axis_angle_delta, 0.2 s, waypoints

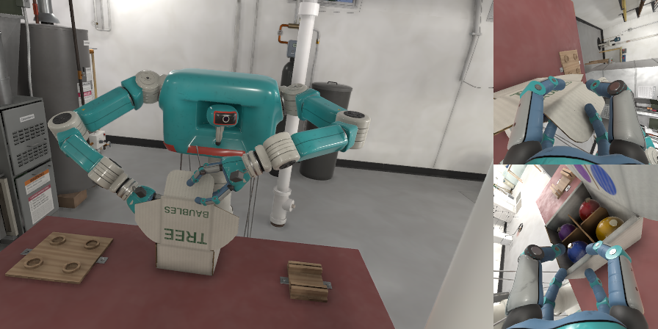R 458 -82 86, 5 82 -57, -3 -57 -82, 45, tips 0 -29 123, 29 0 123, 0 30 123, -29 0 123. L 555 13 242, 12 -86 -49, 54 -35 76, 49, tips 0 29 123, 29 0 123, 0 -33 124, -29 0 124. Base. Camera 1201 130 564, -93 -1 -36, -5 99 9

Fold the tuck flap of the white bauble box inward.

right position: -0.1 -0.2 -1.0; rotation: -0.76 0.64 -0.14 1.1; gripper: 4.6; thumb: 0.0 0.0 0.0; index: 0.5 0.0 0.1; middle: 0.0 0.0 0.0; ring: -0.3 0.0 0.0
left position: -0.4 0.0 -0.1; rotation: 0.11 -0.91 -0.39 11.5; gripper: 3.4; thumb: 0.0 0.0 0.0; index: 0.0 0.0 0.0; middle: 0.0 0.7 -0.2; ring: 0.0 0.0 0.0
base: 0.0 0.0 0.0
